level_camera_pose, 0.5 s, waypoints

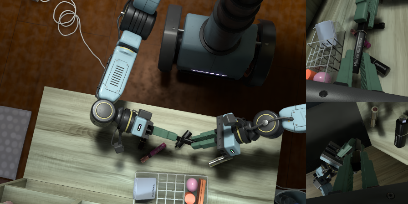R 50 888 22, 93 22 -30, -17 97 19, 13. L 123 898 4, -84 50 -21, 12 55 82, 13. Camera 1751, 0 99 14, 100 0 0
R513722255593522470483597519013 L531724251416550479512555582013

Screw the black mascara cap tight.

R513722255593522471517547587011 L531724251416550479512555582009
